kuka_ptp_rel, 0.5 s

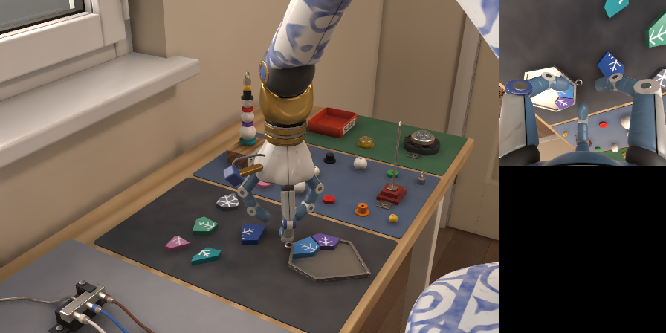R joints -14 35 -30 115 29 37 18, 469 -81 822, 1 0 -100, 59 -81 1, 43, tips 0 -30 132, 25 14 133, -26 15 132. Torso joints 492. Base. Camera 114 586 1322, 47 -75 -47, -85 -52 -1

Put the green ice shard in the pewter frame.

PTP_REL {A1 2.19, A2 13.58, A3 3.11, A4 -26.80, A5 -2.40, A6 12.69, A7 0.55}
GRIP(42.1)
